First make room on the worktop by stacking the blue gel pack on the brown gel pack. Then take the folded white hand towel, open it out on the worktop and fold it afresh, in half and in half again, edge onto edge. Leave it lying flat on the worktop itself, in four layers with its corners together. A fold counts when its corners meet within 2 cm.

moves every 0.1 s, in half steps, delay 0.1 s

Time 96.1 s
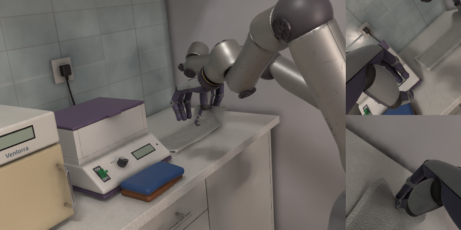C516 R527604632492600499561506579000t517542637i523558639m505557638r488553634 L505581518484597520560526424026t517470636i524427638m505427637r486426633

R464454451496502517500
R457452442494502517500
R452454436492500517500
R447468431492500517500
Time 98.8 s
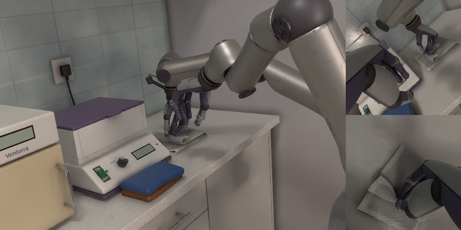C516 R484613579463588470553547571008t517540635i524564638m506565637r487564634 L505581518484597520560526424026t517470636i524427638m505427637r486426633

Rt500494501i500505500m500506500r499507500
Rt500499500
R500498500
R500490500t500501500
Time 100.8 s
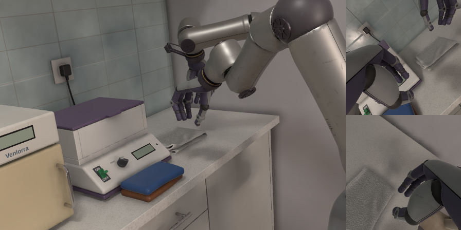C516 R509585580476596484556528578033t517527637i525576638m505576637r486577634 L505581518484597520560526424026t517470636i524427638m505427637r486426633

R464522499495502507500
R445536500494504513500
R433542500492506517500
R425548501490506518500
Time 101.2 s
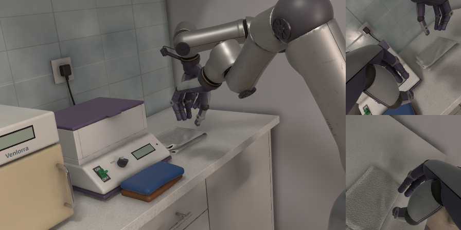C516 R502589580471594481555533577033t517527637i525576638m506576637r486577634 L505581518484597520560526424026t517470636i524427638m506427637r486426633

R427546501490506518500
R442538503492506515500
R456528501494504511500
R476514500497502507500
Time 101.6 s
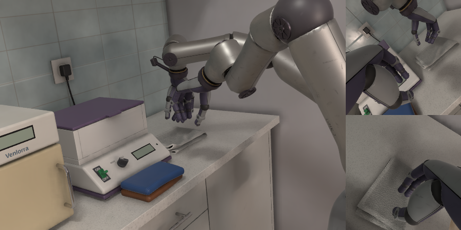C516 R487598580459588476554545571033t517527637i525576638m505576637r486577634 L505581518484597520560526424026t517470636i524427638m506427637r486426633

hold
hold
hold
R519488503501498496500
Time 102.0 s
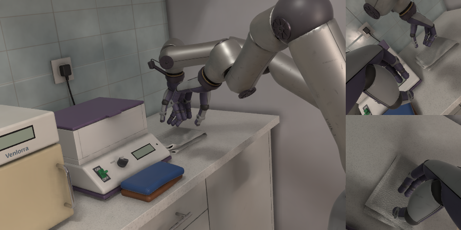C516 R484600580456586475553547570033t517527637i525576638m505576637r486577634 L505581518484597520560526424026t517470636i524427638m506427637r486426633

R539478506505494491500
R562464509508490489500
R578456511510486484500
R587452511510484482500
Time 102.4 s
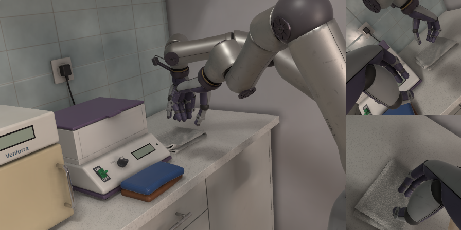C516 R492596581462589477553542574033t517527637i525576638m506576637r486577634 L505581518484597520560526424026t517470636i524427638m505427637r486426633

R589452511511484480500
R589452511511486480500
R582454510510486482500
R568462508508488485500
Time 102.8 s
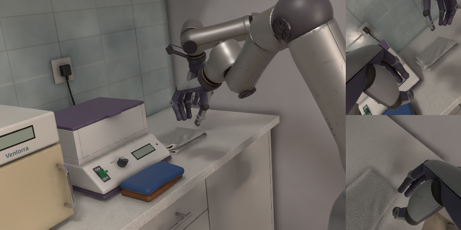C516 R511586584477595481548528583033t517527637i525576638m505576637r486577634 L505581518484597520560526424026t517470636i524427638m505427637r486426633

R547474505506492489500
R525488502503496493500
hold
R500502500
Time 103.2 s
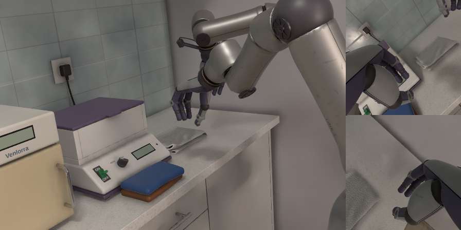C516 R523579585486598484545521587033t517527637i525576638m506576637r486577634 L505581518484597520560526424026t517470636i524427638m506427637r486426633

hold
hold
hold
hold
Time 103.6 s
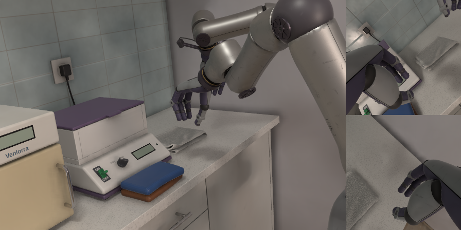C516 R523580585486598484545521587033t517527637i525576638m506576637r486577634 L505581518484597520560526424026t517470636i524427638m505427637r486426633

hold
hold
hold
hold
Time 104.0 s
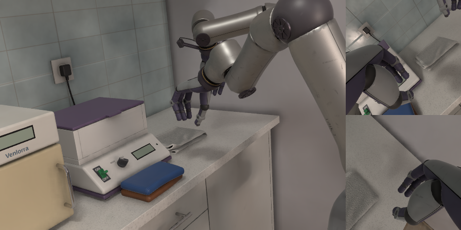C516 R523580585486598484545521587033t517527637i525576638m505576637r486577634 L505581518484597520560526424026t517470636i524427638m506427637r486426633

done
